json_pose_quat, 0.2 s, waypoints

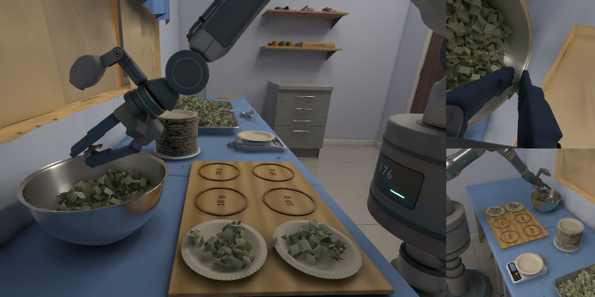R 854 79 171, 80 7 -60, 60 5 80, 13. Base. Camera 617 531 342, -6 -94 -33, -100 5 3
{"arm": {"position": [0.854, 0.079, 0.171], "rotation": [0.302, 0.603, 0.660, 0.332], "gripper": 0.013}, "base": [0.000, 0.000, 0.000]}

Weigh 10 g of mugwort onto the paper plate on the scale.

{"arm": {"position": [0.848, 0.079, 0.170], "rotation": [0.276, 0.615, 0.673, 0.304]}}
